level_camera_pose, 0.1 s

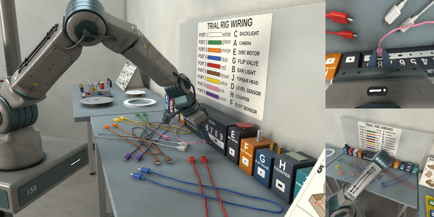R 154 340 937, 47 87 16, -31 -1 95, 15. Base. Camera 1237, 0 24 97, 100 0 0
R538585484547587516469499595015 B500500500

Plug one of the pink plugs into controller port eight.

R539585484547587516469499595000
